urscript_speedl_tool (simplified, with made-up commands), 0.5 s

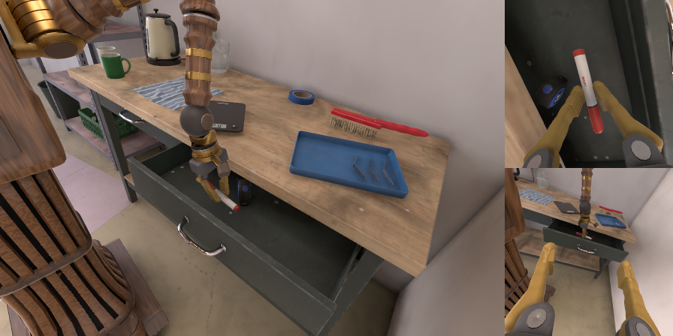R -365 183 83, 60 29 75, 79 -6 -61, 100. L -51 455 466, 24 97 -7, -65 11 -75, 15. Camera 546, 5 61 79, 100 -8 0

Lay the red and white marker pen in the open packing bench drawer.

right: speedl(in_tool([0.000, 0.000, 0.000, 0.00, 0.00, 0.00]), a=5)
right: rq_move(0)
left: speedl(in_tool([-0.025, -0.002, 0.108, 0.04, 0.07, -0.43]), a=5)
left: rq_move(232)
